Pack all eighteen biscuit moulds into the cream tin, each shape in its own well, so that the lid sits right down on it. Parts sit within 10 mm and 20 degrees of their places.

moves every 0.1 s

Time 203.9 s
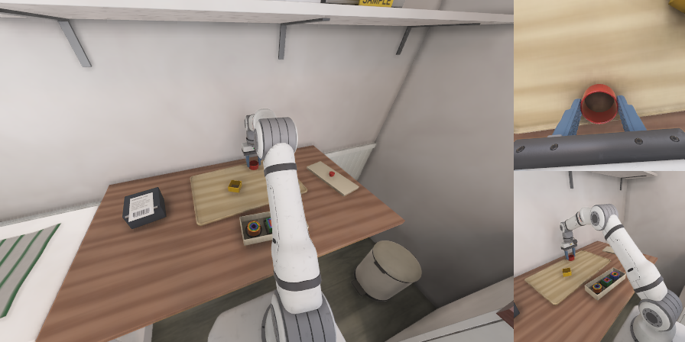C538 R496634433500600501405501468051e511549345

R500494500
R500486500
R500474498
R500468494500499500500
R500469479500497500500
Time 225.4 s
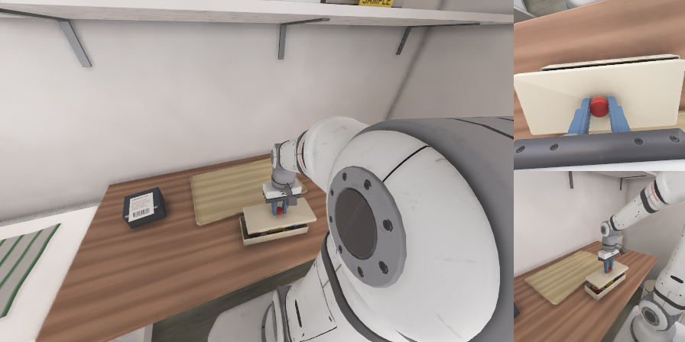C538 R519621344501600500403501477025e526518263

R488510492
R495513497
R499513500
R499510500
R500508500
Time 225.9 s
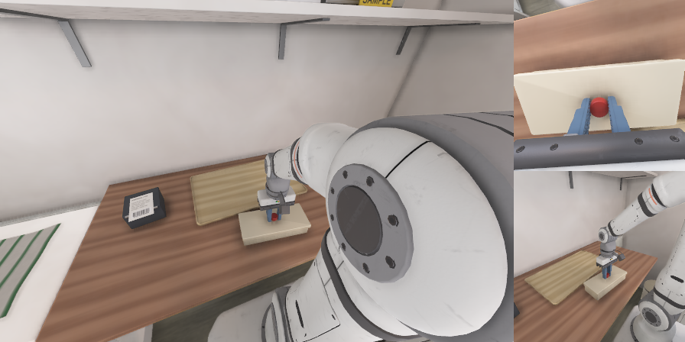C538 R516626342500600500403500477025e526517265

R500507500
hold
hold
hold
R501504500
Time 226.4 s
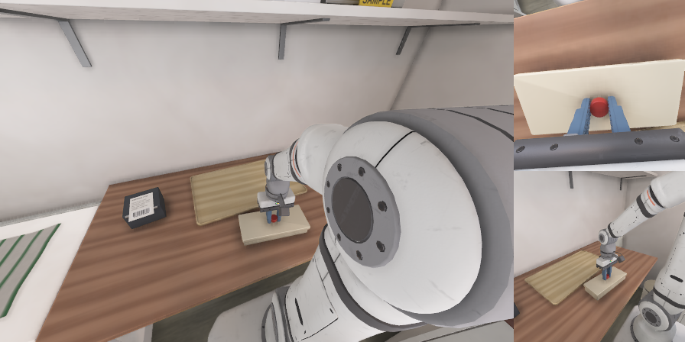C538 R516628342500600500403500477025e526517266

R501507500
R501509500
R500511500
R500514500
R500516500
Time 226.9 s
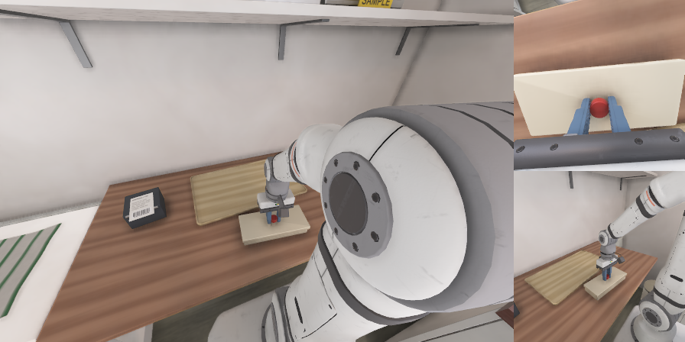C538 R516629343500600501403500477025e526517268

R500516499500500500500
hold
hold
R500508500
R500502500499500500510
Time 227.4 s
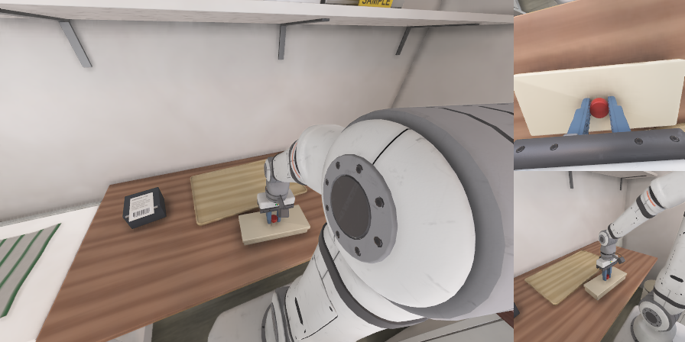C538 R516629342500600501403500477025e526517267

R500501500
hold
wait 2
R501501500
R501500500
R501496500
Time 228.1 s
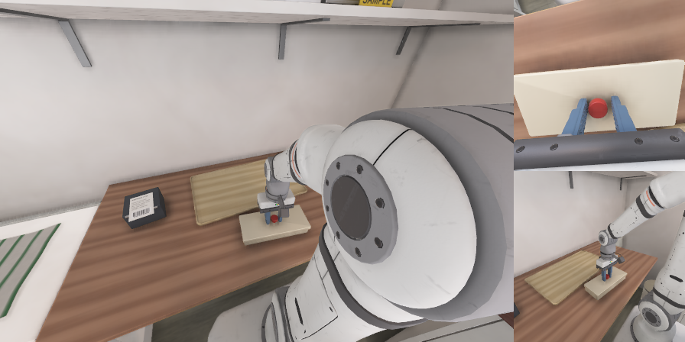C538 R516629342500600500403500477035e526517266

R500489500
R500478500
R500467499500500500535
R502457495
R503452490
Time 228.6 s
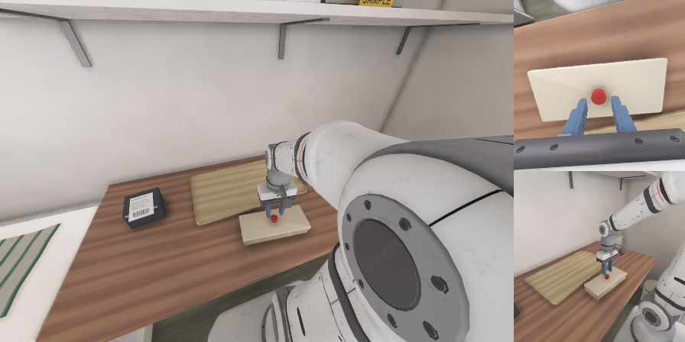C538 R516616341500600500403500477039e527518258

R505455486
R505462485
R504474489
R503484493
R502493497
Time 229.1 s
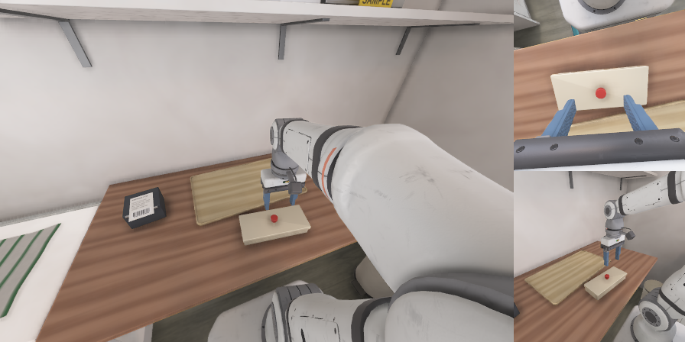C538 R518600335500600501403500477070e528521245

hold
hold
hold
hold
hold
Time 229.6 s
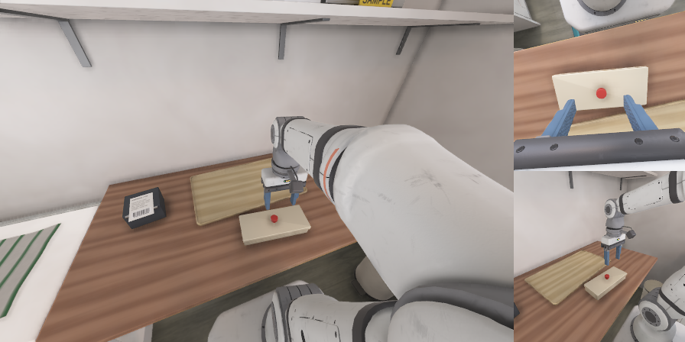C538 R519599335500600500403500477070e528521245

hold
hold
hold
hold
hold
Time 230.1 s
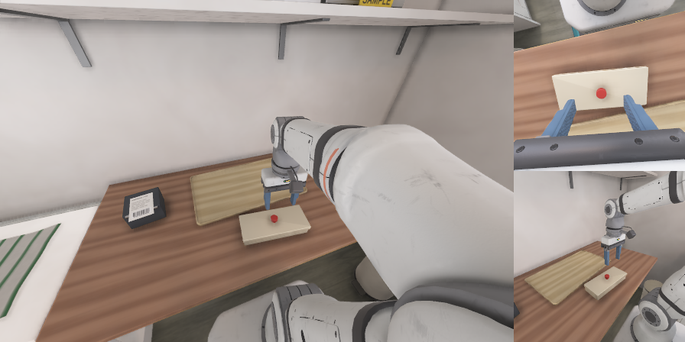C538 R519599335500600500403500477070e528521245

done
